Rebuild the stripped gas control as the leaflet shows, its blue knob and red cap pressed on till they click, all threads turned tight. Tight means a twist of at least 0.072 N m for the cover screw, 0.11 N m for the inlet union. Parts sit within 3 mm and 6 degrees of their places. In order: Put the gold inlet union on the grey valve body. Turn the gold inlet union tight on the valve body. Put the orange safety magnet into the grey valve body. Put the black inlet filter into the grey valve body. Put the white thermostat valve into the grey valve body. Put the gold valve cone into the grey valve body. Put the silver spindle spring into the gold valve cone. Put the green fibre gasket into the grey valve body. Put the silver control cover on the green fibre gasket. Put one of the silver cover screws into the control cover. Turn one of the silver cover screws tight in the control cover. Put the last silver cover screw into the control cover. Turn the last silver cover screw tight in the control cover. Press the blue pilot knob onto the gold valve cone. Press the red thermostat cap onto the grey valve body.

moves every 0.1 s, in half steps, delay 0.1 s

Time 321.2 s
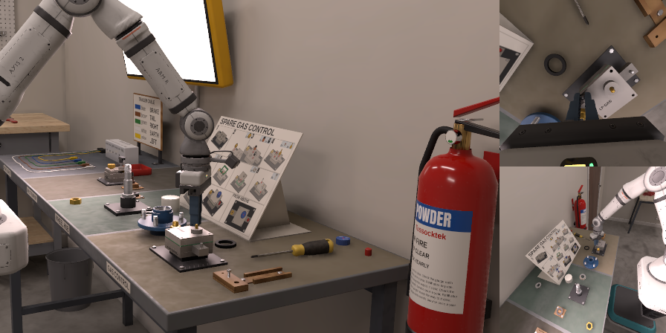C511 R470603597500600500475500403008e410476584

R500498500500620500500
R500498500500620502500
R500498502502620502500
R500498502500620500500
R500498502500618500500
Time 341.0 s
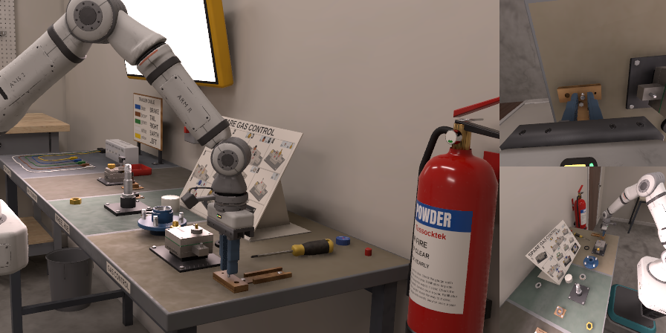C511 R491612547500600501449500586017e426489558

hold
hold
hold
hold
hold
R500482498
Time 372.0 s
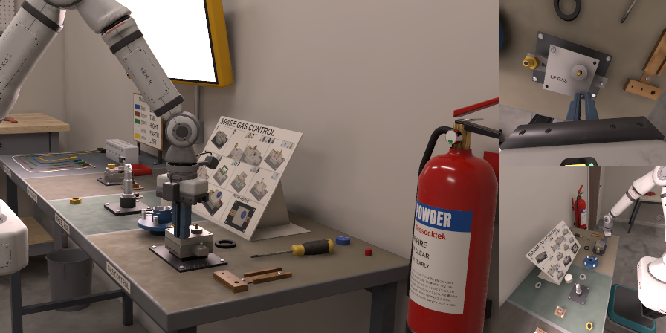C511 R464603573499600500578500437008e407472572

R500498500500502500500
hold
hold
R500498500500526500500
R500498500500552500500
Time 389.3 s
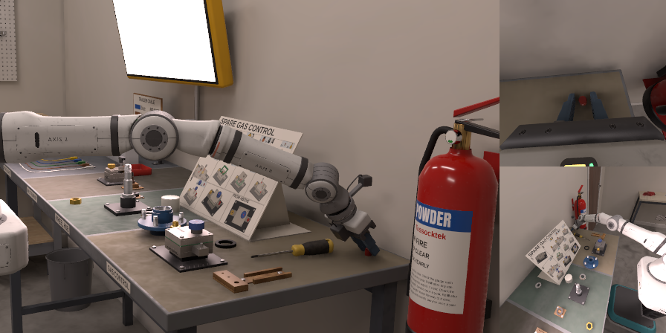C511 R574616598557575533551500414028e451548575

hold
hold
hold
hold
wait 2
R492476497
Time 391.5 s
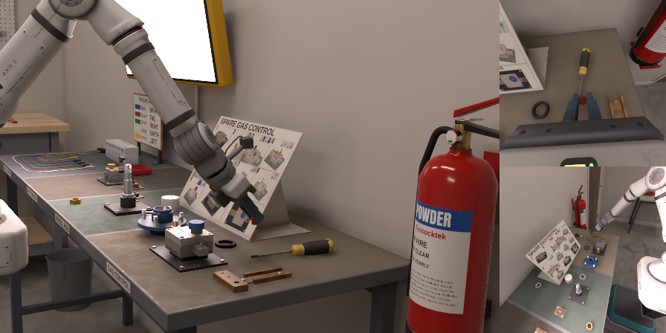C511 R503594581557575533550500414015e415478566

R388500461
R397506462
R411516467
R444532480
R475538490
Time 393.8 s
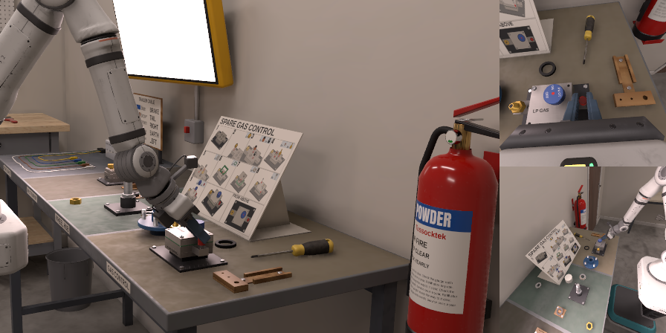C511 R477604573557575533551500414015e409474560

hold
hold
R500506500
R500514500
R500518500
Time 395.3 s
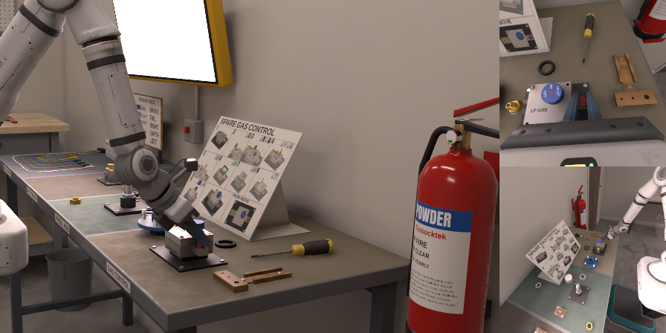C511 R477605573556575534551500414015e410475560

R500498500
R500500500500500500510
R500500500500500500505
hold
hold
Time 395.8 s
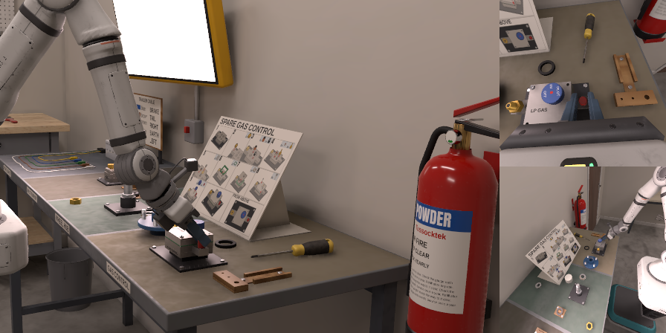C511 R477605573556575534551500414023e410475560

hold
hold
hold
hold
hold
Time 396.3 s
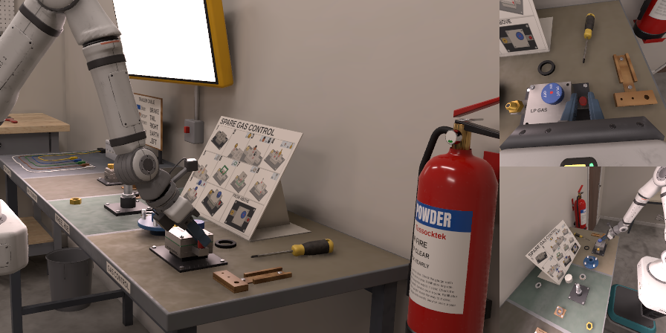C511 R477605573556575534551500414020e410475560

hold
R500492500
R498480500
R492462499
R484448499
R474430498
R464418499
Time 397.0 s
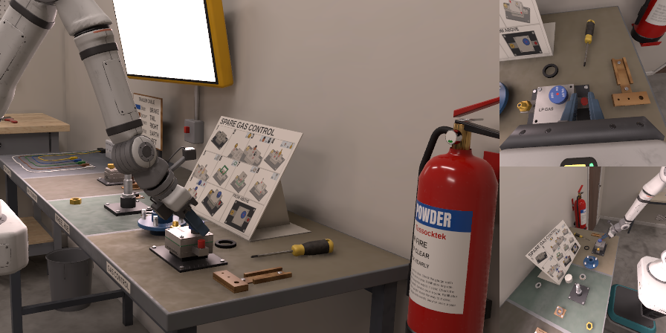C511 R475598573556575534551500414020e403470561

R460414499
R462420501500500500540
R472440500500500500540
R480464500500500500540
R490484499500500500540
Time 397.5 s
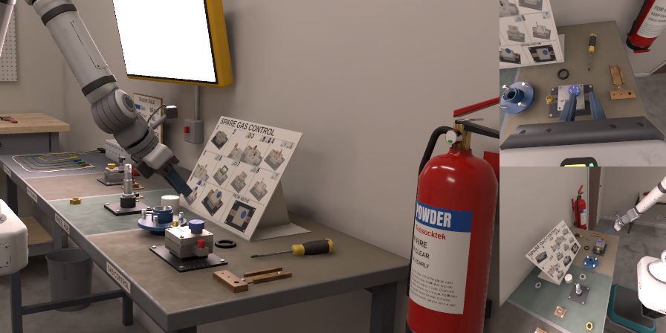C511 R466577573557575533551500414028e378459564

R498496500500500502540
R500500500500500502534
hold
R500500500
hold
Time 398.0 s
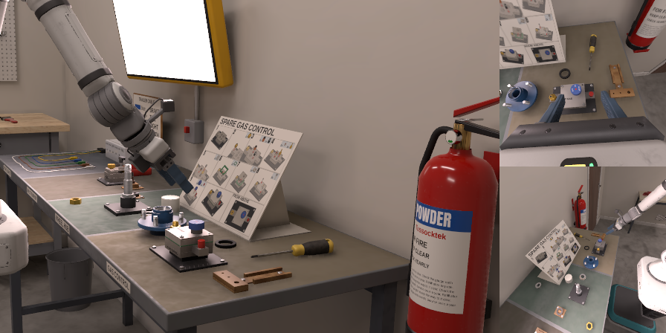C511 R464575573556576533551500414073e375458565

hold
hold
hold
hold
hold
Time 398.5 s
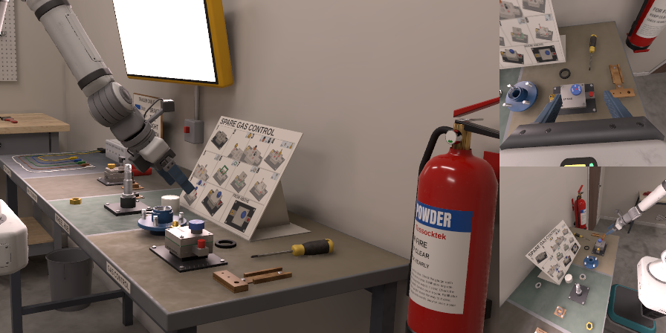C511 R464575573556576533551500414080e375458565

hold
hold
hold
hold
hold
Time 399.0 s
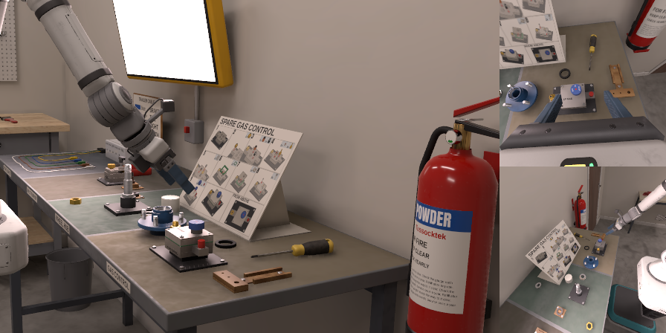C511 R464575573556576533551500414080e375458565

done
